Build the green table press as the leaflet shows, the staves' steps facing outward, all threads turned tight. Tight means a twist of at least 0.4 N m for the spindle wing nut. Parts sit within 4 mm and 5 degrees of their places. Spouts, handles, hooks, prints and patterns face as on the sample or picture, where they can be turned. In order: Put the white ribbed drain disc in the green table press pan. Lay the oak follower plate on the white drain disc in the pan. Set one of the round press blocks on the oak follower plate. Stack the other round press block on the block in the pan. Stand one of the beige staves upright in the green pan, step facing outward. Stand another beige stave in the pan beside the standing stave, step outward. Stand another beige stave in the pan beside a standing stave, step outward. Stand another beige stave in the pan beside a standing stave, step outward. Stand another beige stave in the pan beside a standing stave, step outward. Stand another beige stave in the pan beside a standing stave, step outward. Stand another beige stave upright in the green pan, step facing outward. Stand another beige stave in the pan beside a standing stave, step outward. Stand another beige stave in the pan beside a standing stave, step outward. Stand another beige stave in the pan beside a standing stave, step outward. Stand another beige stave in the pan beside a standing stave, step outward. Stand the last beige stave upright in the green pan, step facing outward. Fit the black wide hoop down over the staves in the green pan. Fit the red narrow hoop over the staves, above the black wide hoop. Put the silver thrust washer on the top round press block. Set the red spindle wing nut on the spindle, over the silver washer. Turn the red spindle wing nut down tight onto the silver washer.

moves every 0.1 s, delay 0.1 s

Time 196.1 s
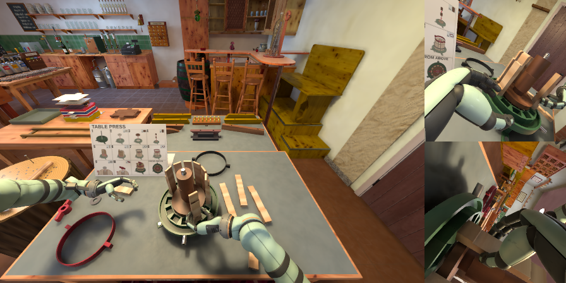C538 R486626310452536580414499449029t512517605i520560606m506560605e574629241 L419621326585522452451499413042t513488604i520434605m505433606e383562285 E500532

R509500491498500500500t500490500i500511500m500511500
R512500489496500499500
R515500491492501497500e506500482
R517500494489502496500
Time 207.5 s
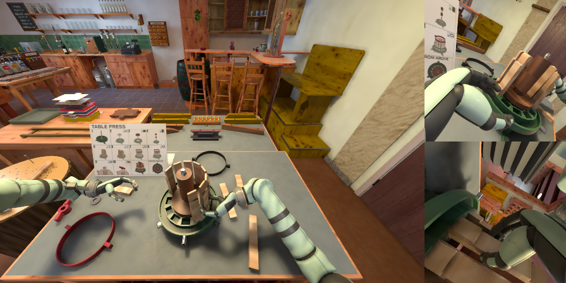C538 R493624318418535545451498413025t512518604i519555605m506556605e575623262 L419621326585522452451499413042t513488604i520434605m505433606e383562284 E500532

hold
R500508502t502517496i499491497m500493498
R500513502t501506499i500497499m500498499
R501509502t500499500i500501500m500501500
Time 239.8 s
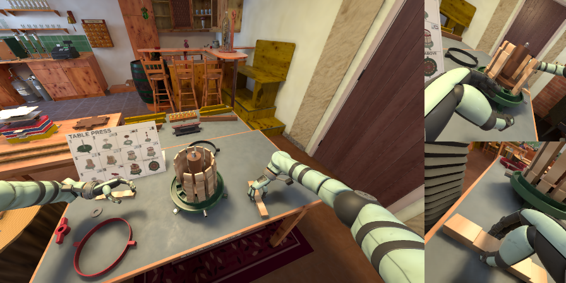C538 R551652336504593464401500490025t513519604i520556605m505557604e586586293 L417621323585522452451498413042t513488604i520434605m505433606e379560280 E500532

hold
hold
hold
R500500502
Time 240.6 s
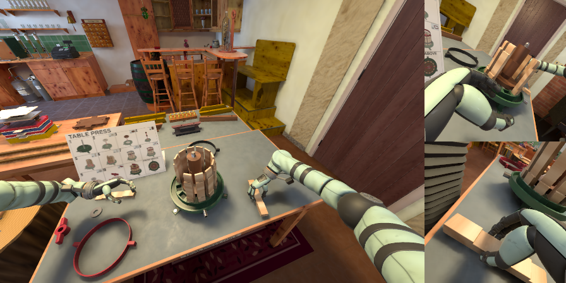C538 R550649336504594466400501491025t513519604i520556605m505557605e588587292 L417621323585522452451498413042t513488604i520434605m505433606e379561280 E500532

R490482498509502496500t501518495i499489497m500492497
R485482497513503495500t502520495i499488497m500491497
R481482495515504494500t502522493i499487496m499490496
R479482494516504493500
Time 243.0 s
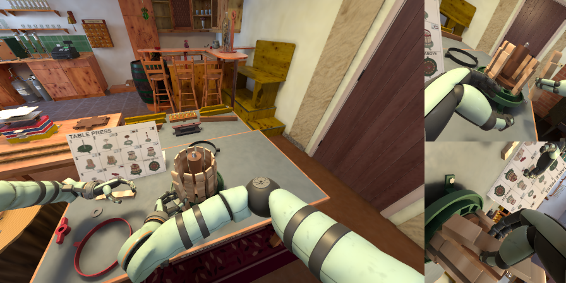C538 R469612317563534570423517561024t512519605i520556605m506557605e528579298 L417621324585522452451499413042t513488604i520434605m505433606e380561281 E500532

R479511530512504497500e478501487
R489510527508502498500e491508491
R497510522504501499500e501510497
R501508515e507509501
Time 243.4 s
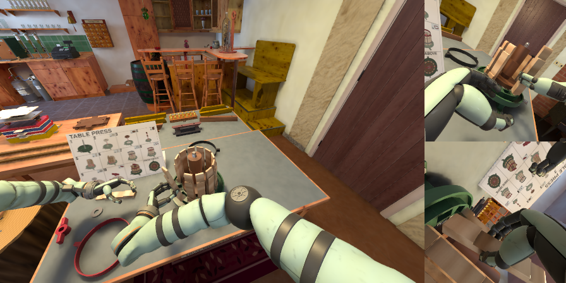C538 R462616328568519571427509568024t513519605i520556605m506557605e516578292 L417621324585522452451499413042t513488604i520434605m505433606e380561281 E500532

R503507510e510508503
Rt503520495i498489497m500492497
R500502503t503516496i498490497m500494498
Rt503518496m500493498
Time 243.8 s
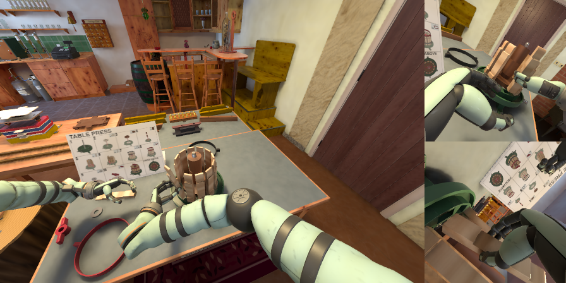C538 R463617331568519571427509568025t513519605i520556606m506557605e516580291 L417621324585522452451498413042t513488604i520434605m505433606e380561281 E500532

Rt502520494i498489496m499492497
Rt502522493i498487496
Rt502523493m499491497
hold
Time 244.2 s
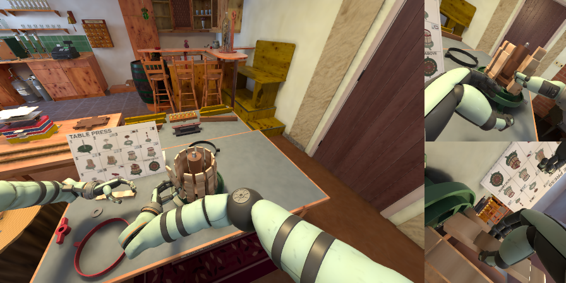C538 R463617331568519571427509568024t514519605i519556605m506556605e517580291 L417621324585522452451498413042t513488604i520434605m505433606e380561281 E500532

Rt501522493e507512499
Re509518497
R499503503501500499500
R499504504
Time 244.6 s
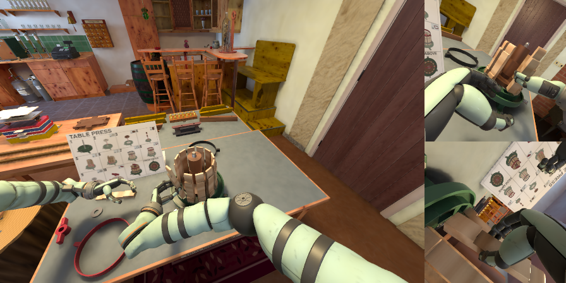C538 R463618331568519570427509568024t514519604i519556605m506557605e518583291 L417621324585522452451498413042t513488604i520434605m505433606e380561281 E500532

R499505504500499498500
R499505504500499498500
R498505504
R498506502
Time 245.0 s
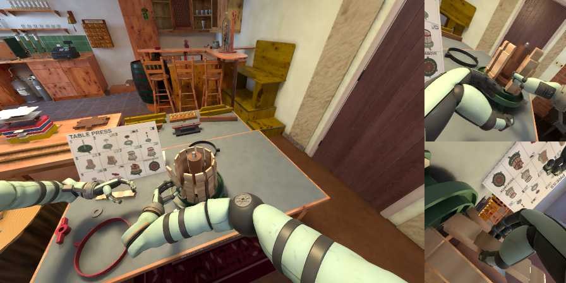C538 R464619332568517571427510568024t513519604i519556605m506557605e518584290 L417621324585522452451498413042t513488604i520434605m505433606e380561281 E500532

R495506502
R491504503e498505496
R494503503499500503500
R502504503497499508500
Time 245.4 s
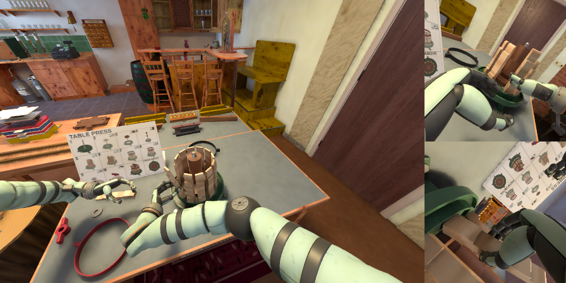C538 R462621332568517571427510568024t512519604i519556605m506557605e516584289 L417621324585522452451498413042t513488604i520434605m505433606e380561281 E500532

R509505504496499511500
R512505505496500513500
R507503504497500509500
R501502502
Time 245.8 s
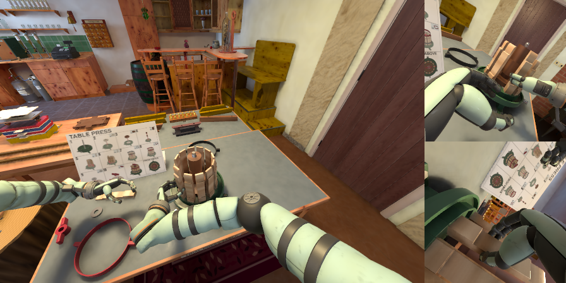C538 R466623333563532570425501567024t513519604i519556605m506557605e523586292 L417621324585522452451498413042t513488604i520434605m505433606e380561281 E500532

hold
R498501501
Rt501519495i499489497m500492497 Lt500501500i500498500m500498500
R499506502t500508499i500495499m500496499 Lt500504500i500495500m500496500
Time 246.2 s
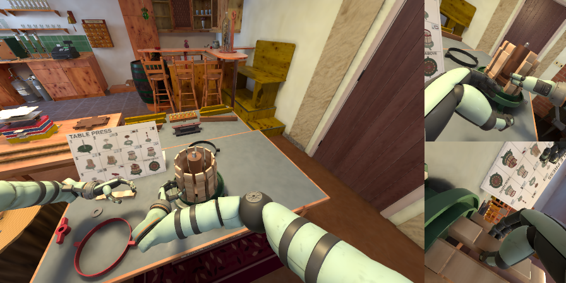C538 R466623333563533570425501567024t513519604i519556605m506557605e525586293 L417621324585522452451499413042t513488604i520434605m505433606e380561281 E500532

R499512502t500499500i500501500m500501500 L498502502
R498510501t500499500 Li500497500
Rt500499500i499502500m500502500
R496501499t500498500i500502500m500502500 L497502502500499501500
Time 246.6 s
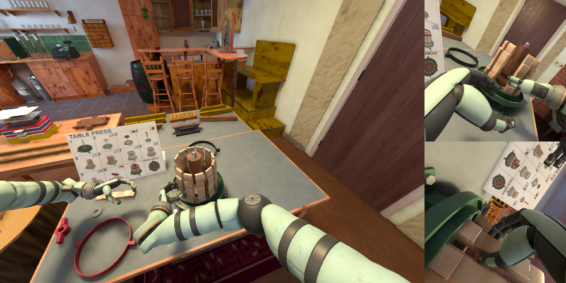C538 R466626333563533570425501567028t513517605i520558606m506558606e524587292 L417621324585522452451498413050t513492604i520429605m505430606e380561281 E500532

R494500495t500496500i500505500m500505500 L496503503501498503500
R493497489499500501500t500493500i500508500m500508500 L493505505501497505500
R494494482498501503500t500496500i500507500 L490507507501496507500
R502489476496502505500e513513499 L488508508502496509500
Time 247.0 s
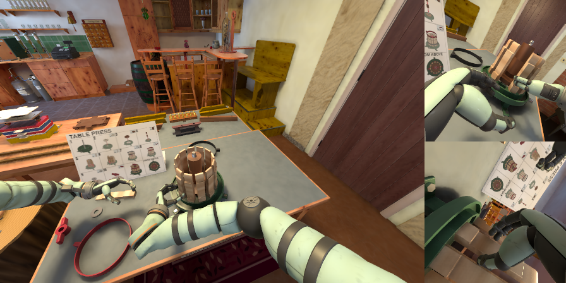C538 R464625329563535570426500567039t513512605i519564606m506564606e523588291 L415623325585528455454497411050t513492604i520429605m505430606e379560280 E500532

R512484472494502507500i501502500e522517501 L487509508503495510500e491489489
R523481472492502510500e533527497 L486510509503493512500
R533479475490503513500e540535489 L485510510503493513500
R542479484490504514500e544536485 L485511510503493513500
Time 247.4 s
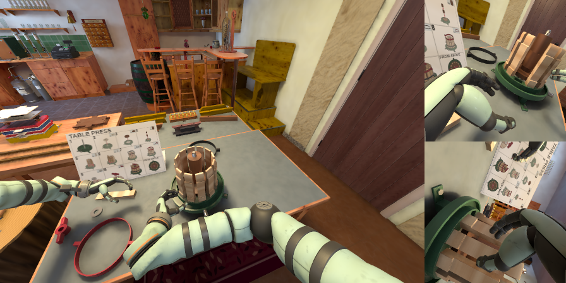C538 R472617316558551564427497568043t513511605i520567606m506567606e531595290 L410626328582544464463494407050t513492604i520429605m505430606e377557278 E500532

R548481493490505513500e545532483 L485511510503492513500
R550485503489505513500e547524486 L485512510503492513500
R550488511489505513500e550514490 L484511510503493513500
R551490517489505513500e553505494 L484511510503493513500
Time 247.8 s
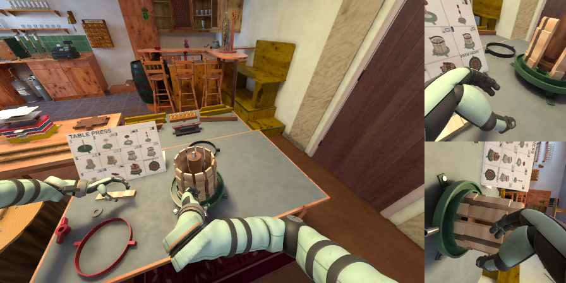C538 R492610314548572550432494573043t513511605i520567606m506567606e550606286 L403631332575561476475492403050t513492604i520429605m505430606e375554276 E500532

R551490522489505513500e558496497 L485512510503493514500
R550491525488505513500e562485499 L485512510503493514500
R548492526488504513500 L485511510503493513500
R547492527488504513500 L485511509503493513500
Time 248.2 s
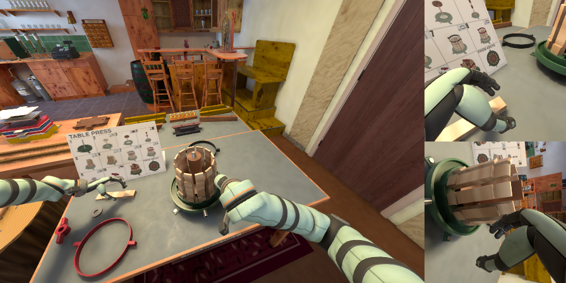C538 R515606322533588533439494579043t513511605i520567606m506567606e575603286 L397636336563576486487493401050t513492604i520429605m505430606e374551274 E500532

R546491527488505513500 L486512509503492513500
R545492527488505513500 L486511509503493512500
R545493528489504513500 L487511509503494512500
R542495526490504512500e528494480 L488510509503494511500
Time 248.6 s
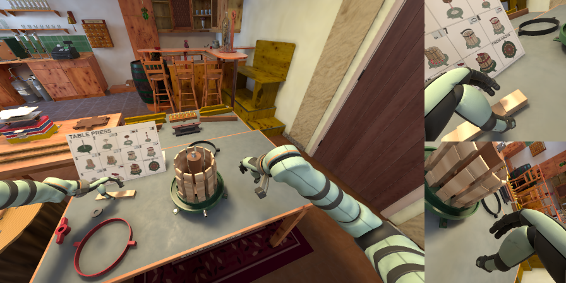C538 R535602333515598514445497583043t513511605i520567606m506567606e595596281 L390641340548587496499496400050t513492604i520429605m505430606e373550273 E500532

R536497523491504511500 L490508508502495509500
R526499518493503507500 L492507505501496506500
R516500512496502504500 L494505504501497504500
R507500507498501502500 L496503503501499503500
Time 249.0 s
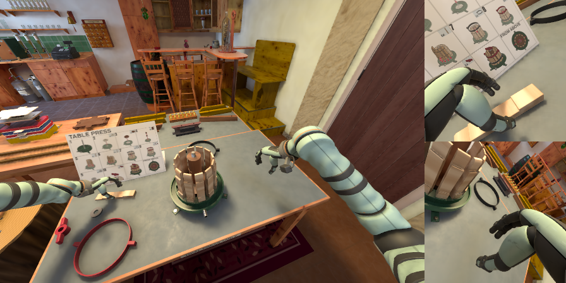C538 R549601341501600501449500586043t513511605i520567606m506567606e603593276 L387644343537593502507499400050t513492604i520429605m505430606e373551272 E500532

R502500503
L498502502
hold
Lt500497500i500502500m500502500
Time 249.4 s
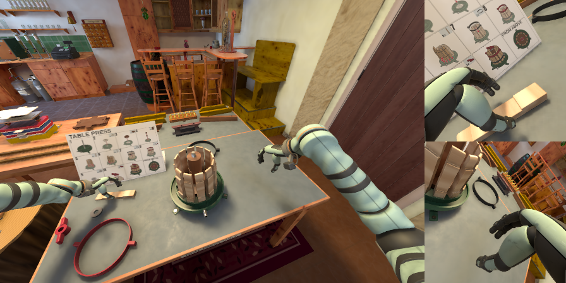C538 R551601342500600500449500586043t513511605i520567606m506567606e604592276 L386644343535593503507500400050t513492604i520429605m505430606e373552272 E500532

L499508501t500494500i500505500m500505500
L498515501500499499500i500505500
L498518502t500495500i500505500m500505500
L498518502t500496500i500505500m500505500
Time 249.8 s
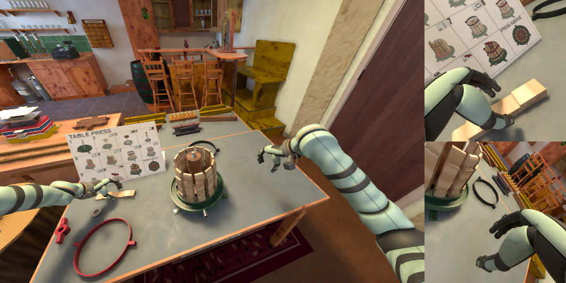C538 R551601342500600500449500586043t513511605i520567606m506567606e603592276 L386648343536593503508500400041t513487604i520433605m505434606e373555272 E500532

L498513502t500496500i500505500m500506500
Lt500496500i500505500m500506500
Lt500496500i500505500m500506500
Lt500496500i500505500m500506500
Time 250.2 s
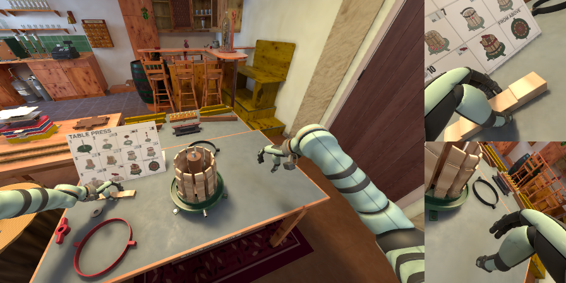C538 R551601342500600500449500586043t513511605i520567606m506567606e603592276 L386652343536593503508500400031t513483604i520439605m505440606e373559273 E500532

Lt500496500i500505500m500506500
L498503502t500501500i500505500m500500499
Lt500494498i499502499m500504498
Lt501484496i499505498m500507497
Lt502476493i499508497m500510496
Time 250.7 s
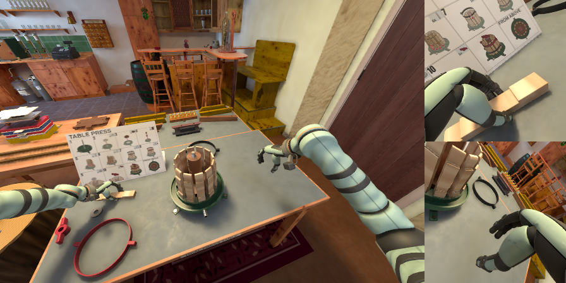C538 R551601342500600500449500586043t513511605i520567606m506567606e603592276 L386652343536593503508500400028t513483605i520443605m505443605e373559273 E500532

Li499509498
L499501501t501480495
L499498501499501500500t501486497i499506499m499508498
L499494502500501500500
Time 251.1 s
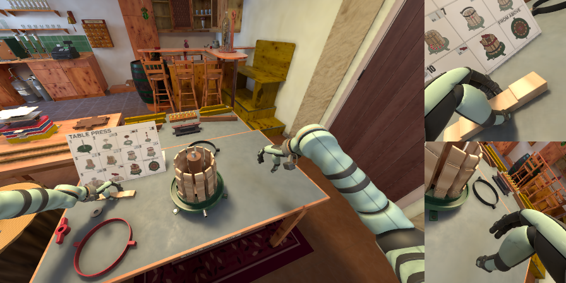C538 R551601342500600500449500586043t513511605i520567606m506567606e604592276 L386652343536593503508500400025t513481604i520443605m506443605e373559273 E500532

L500490502501501500500
L502489503504504501500i499507498
L504489504507506501500t501483496i499508498
L507492505509508501500t501481495i499509498m500510497
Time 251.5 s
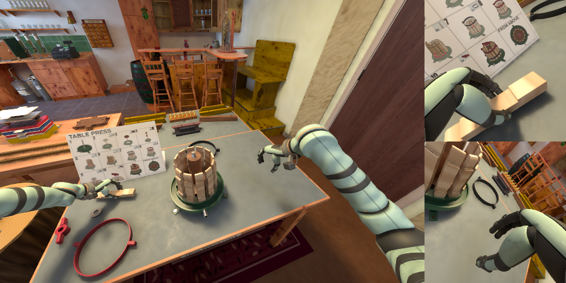C538 R551601342500600500449500586043t513511605i520567606m506567606e603592276 L387648343535594504504503400025t513481604i520443605m505443605e372556271 E500532

L508494505512510501500t501479494i499510497m500510496
L509495505513511501500
L509495505514511502500
L510496506514512502500
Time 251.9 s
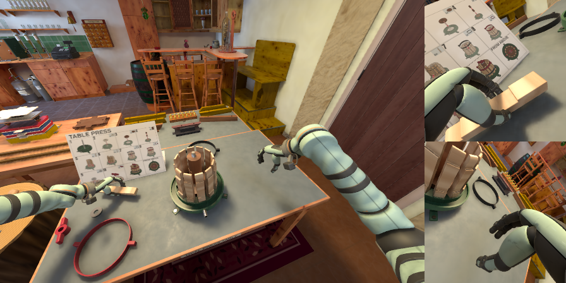C538 R551601342500600500449500586043t513511605i520567606m506567606e604592276 L391645345534593515490520403025t513481604i520443605m505443605e369561265 E500532

L510496506514512502500
L511496505514511501500
L511495504514511501500
L511495504514512502500
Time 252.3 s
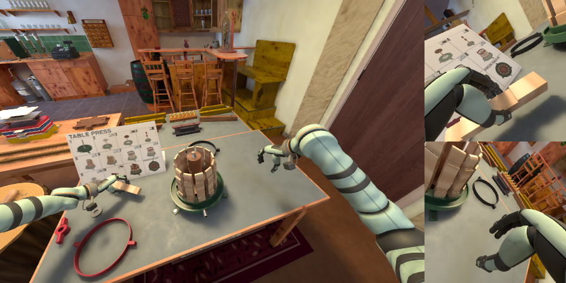C538 R551601342500600500449500586043t513511605i520567606m506567606e604592276 L397642347535589529472539413025t513481604i520444605m505444605e369567262 E500532

L512495504514512502500
L512495504514512501500
L512495504514512501500
L512494504514511502500
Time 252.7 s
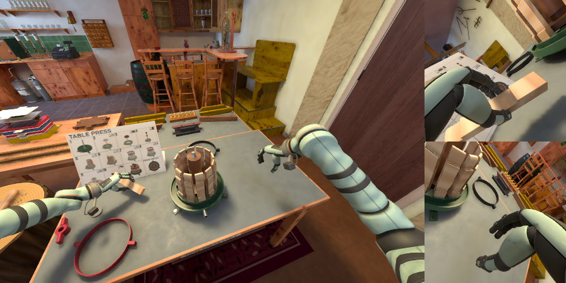C538 R551601342500600500449500586043t513511605i520567606m506567606e604592276 L403639348539582541456556430025t513481604i520444605m505444605e370572261 E500532

L512494503514511502500
L512494503514512502500
L513494503514512502500
L512494502513512502500
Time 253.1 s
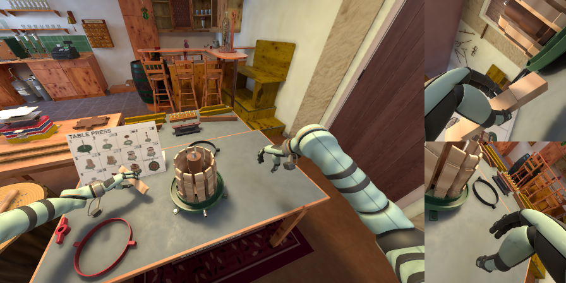C538 R551601342500600500449500586043t513511605i520567606m506567606e604592276 L409635350545574550443567453025t513481604i520444605m505444605e372576263 E500532

L513494502513512501500
L513494502514511501500
L513494501514511502500
L512494501514512502500
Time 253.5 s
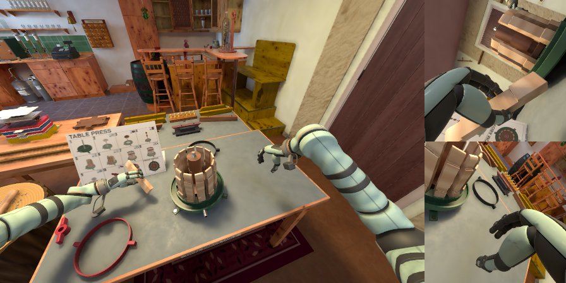C538 R551601342500600500449500586043t513511605i520567606m506567606e604592276 L416631350553564556435573479025t513481604i520444605m505444605e374580265 E500532

L512493501514512502500
L513493501513512502500t502478493
L513494500513512502500
L513495500514512502500
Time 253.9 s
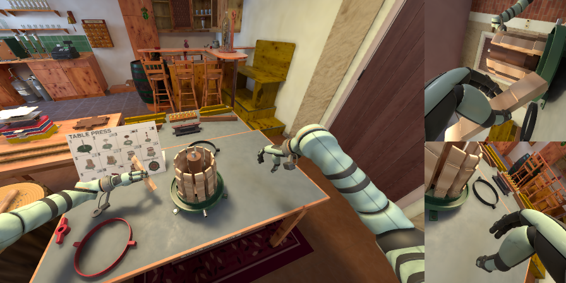C538 R551601342500600500449500586043t513511605i520567606m506567606e604592276 L423627349561553559431572507025t513481604i520444605m505444605e377582269 E500532

L512494500514511502500
L512494499514512502500
L512495499514512502500
L513495499513512502500
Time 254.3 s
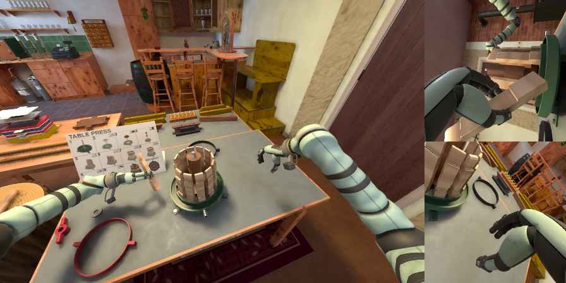C538 R551601342500600500449500586043t513511605i520567606m506567606e603592276 L429623348570542557432565535025t513481604i520443605m505443605e381583274 E500532

L513495499513512502500
L512496498514512502500
L512495498514512501500
L512495498513511502500
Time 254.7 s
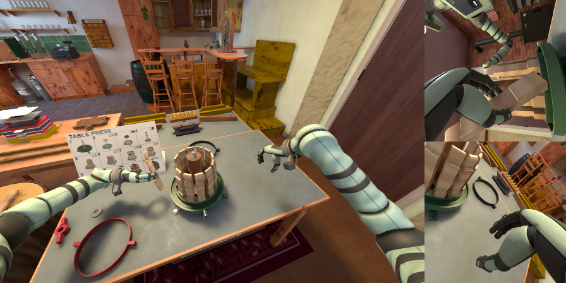C538 R551601342500600500450500586043t513511605i520567606m506567606e603592276 L436620346579533551439552560025t513481604i520443605m505443605e385583278 E500532

L512496498514511502500
L511497497514512502500
L511497497513512502500
L512497498513512502500
